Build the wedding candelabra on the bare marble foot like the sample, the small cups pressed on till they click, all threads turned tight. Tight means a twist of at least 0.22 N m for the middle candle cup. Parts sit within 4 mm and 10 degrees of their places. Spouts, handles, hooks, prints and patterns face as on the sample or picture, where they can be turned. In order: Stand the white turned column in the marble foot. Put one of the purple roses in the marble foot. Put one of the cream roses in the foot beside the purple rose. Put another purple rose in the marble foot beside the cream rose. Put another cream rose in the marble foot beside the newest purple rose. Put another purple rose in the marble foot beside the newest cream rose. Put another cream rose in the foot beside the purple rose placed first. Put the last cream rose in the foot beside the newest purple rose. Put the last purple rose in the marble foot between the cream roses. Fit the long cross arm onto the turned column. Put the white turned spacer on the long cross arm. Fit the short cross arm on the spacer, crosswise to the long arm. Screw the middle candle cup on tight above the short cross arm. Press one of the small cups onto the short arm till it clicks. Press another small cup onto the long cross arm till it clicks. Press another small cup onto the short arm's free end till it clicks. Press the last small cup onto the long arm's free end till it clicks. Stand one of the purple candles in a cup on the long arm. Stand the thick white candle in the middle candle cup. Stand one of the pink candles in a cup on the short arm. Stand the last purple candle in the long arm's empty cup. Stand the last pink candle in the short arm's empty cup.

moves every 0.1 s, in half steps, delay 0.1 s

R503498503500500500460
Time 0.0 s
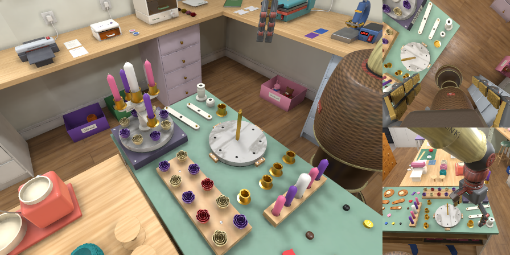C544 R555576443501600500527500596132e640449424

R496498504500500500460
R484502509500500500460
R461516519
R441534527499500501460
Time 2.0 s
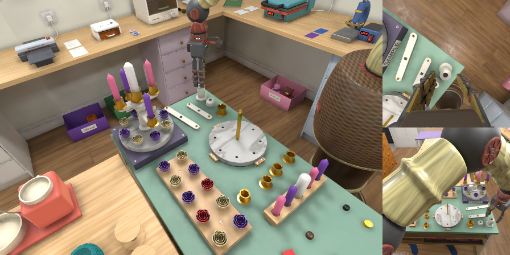C544 R500631466500600500528500596059e576491444

hold
hold
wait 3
R504494501
hold
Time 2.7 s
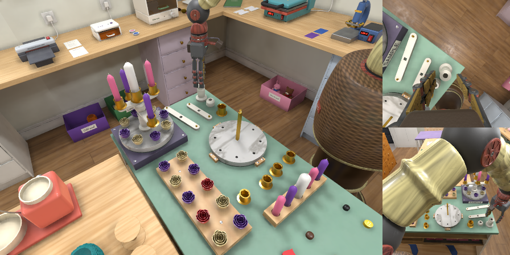C544 R500632466500600500528500596059e576492445

hold
hold
R501518501500500500469
R500538500
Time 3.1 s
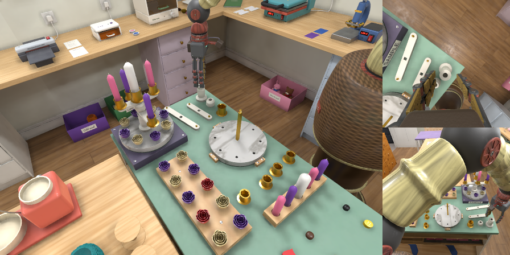C544 R500632467500600500528500596059e576491445

R501548499
R501540499
R503524500
R504508501
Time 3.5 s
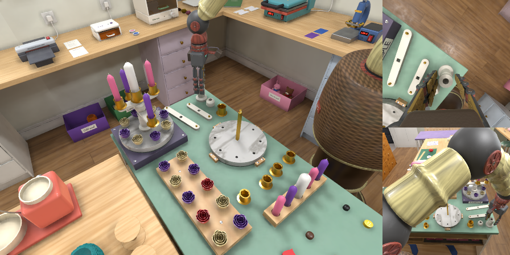C544 R499642466500600500528500596045e572497445

hold
R501498501
hold
R501498501500500500491
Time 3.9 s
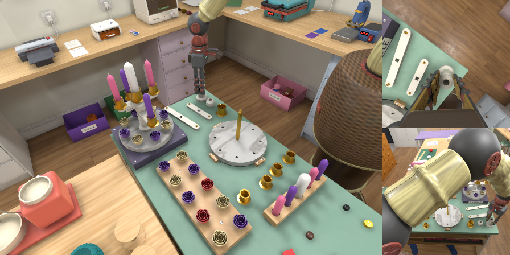C544 R500642466500600500528500596034e572498446

hold
hold
R503476500
R504454498
R509430484
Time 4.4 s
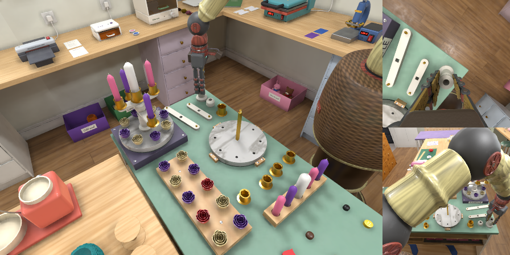C544 R500641466500600500528500596034e572497445

R518420465
R527416443
R534420429
R537428420
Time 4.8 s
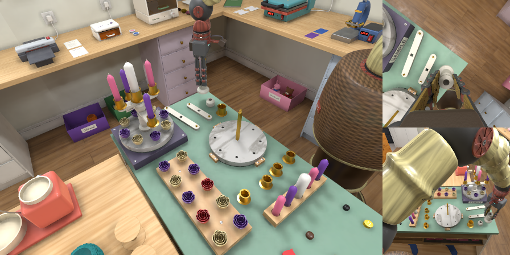C544 R503625459499600500528500596034e580485440

R537432417
R539438414
R541442410
R543448407
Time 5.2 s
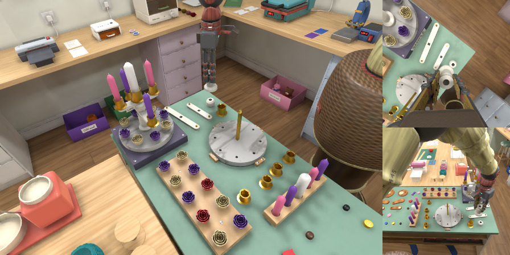C544 R510611441499600501527499596034e591473429

R545452406
R543458404
R544464403
R546472401
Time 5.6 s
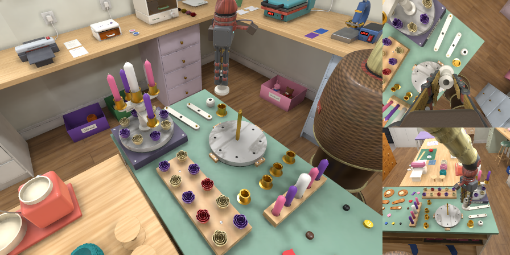C544 R519601420499600501528499596034e601465420

R544478403
R538490416
R532500432
R520508456
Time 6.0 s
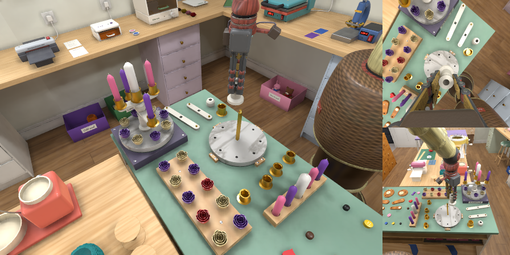C544 R528597400499600501528499596034e609461412

R512508478497500500500
R507506493
hold
hold
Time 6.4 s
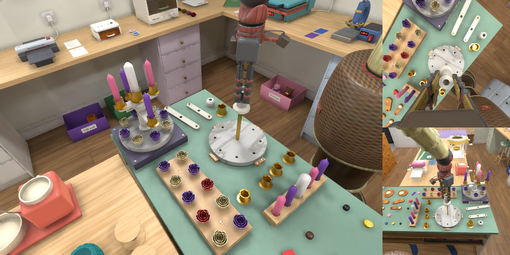C544 R531599393500600500528500596034e609461410

hold
hold
R500504503
R502512504
R502522504
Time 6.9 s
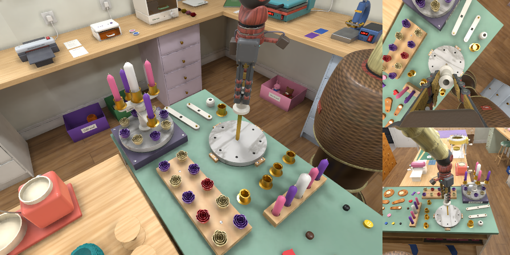C544 R531600393500600500528500596034e609461409

R501530501
R501546501
R503562503
R501572501
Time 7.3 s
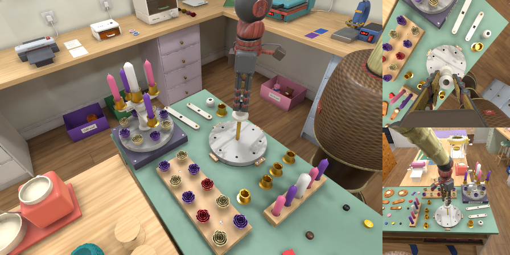C544 R531609393500600500528500596034e605465409

R501572501
R504570501
R504568501
R504560501
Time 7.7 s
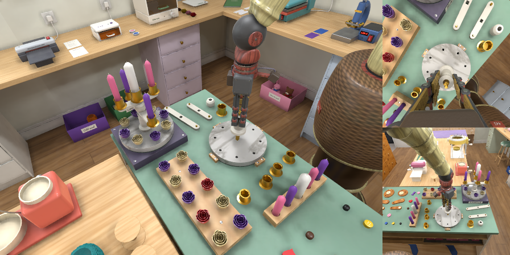C544 R531626393500600500528500596034e595472407

R501548501
R501530501
R504518501
hold
